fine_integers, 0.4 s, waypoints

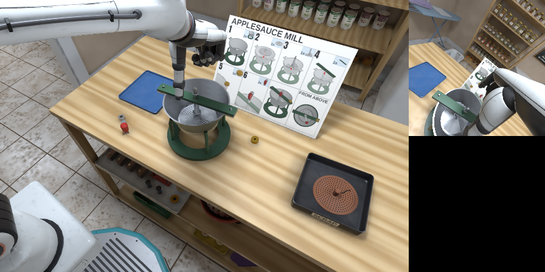R 631 -81 272, 2 2 -100, 98 22 2, 98, tips 21 -15 175, 22 146 177, 9 61 109, -14 57 94, -30 55 84. Base. Camera 212 -464 729, 46 40 -79, 62 -79 -3
63083,-8081,27231,19651,24505,486,9766,2114,-1545,17527,2168,14617,17701,878,6086,10939,-1402,5730,9352,-3003,5535,8436,0,0,0

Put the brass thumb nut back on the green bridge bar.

64152,-9909,28256,19005,25022,477,8335,2114,-412,17638,2138,13657,17751,882,6178,10504,-1409,5726,9352,-2963,5548,8446,-13,10,0
